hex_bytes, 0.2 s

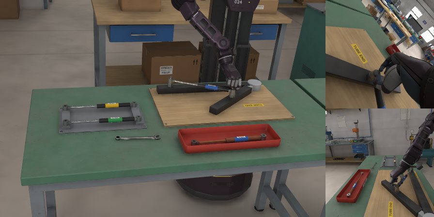R 356 774 1622, 0 100 1, 54 1 -84, 2, tips 14 29 89, 15 50 90, 5 36 59, -8 33 53, -17 33 48. Base. Camera 843, 3 48 88, 100 -6 0

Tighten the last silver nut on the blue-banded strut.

7FE7EF7F57F97FBD96FFF80080C7FF8077F48038008017EE8018007ED7FD7FF7EE800800800
